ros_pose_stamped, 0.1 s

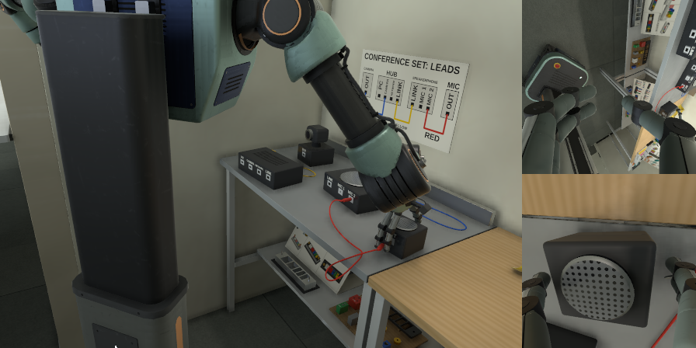R 418 -484 51, 18 -12 -98, -81 55 -21, 126, tips 0 -78 144, 12 72 147, -12 80 143. L 374 346 178, 13 -57 -81, 59 -62 52, 30, tips 0 24 146, 12 -23 147, -12 -23 147. Base. Camera -600 -439 608, 87 32 -39, 36 -93 3
right_pose: {position: {x: 0.4177, y: -0.4840, z: 0.0514}, orientation: {x: -0.468, y: 0.877, z: -0.093, w: 0.051}}
right_gripper: {position: 0.1261}
right_thumb: {thumb_x: 0.0000, thumb_y: -0.0781, thumb_z: 0.1439}
right_index: {index_x: 0.0115, index_y: 0.0725, index_z: 0.1467}
right_middle: {middle_x: -0.0115, middle_y: 0.0804, middle_z: 0.1428}
left_pose: {position: {x: 0.3744, y: 0.3461, z: 0.1781}, orientation: {x: 0.899, y: 0.315, z: -0.035, w: 0.303}}
left_gripper: {position: 0.0296}
left_thumb: {thumb_x: 0.0000, thumb_y: 0.0239, thumb_z: 0.1456}
left_index: {index_x: 0.0115, index_y: -0.0228, index_z: 0.1468}
left_middle: {middle_x: -0.0115, middle_y: -0.0228, middle_z: 0.1468}
base: {forward: 0.0000, left: 0.0000, turn_left: 0.000}

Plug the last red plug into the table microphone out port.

right_thumb: {thumb_x: 0.0000, thumb_y: -0.0782, thumb_z: 0.1444}
right_index: {index_x: 0.0115, index_y: 0.0791, index_z: 0.1437}
right_middle: {middle_x: -0.0115, middle_y: 0.0761, middle_z: 0.1452}
left_pose: {position: {x: 0.3745, y: 0.3460, z: 0.1780}, orientation: {x: 0.899, y: 0.315, z: -0.035, w: 0.303}}
left_gripper: {position: 0.0302}
left_thumb: {thumb_x: 0.0000, thumb_y: 0.0244, thumb_z: 0.1460}
left_index: {index_x: 0.0115, index_y: -0.0231, index_z: 0.1469}
left_middle: {middle_x: -0.0115, middle_y: -0.0231, middle_z: 0.1469}
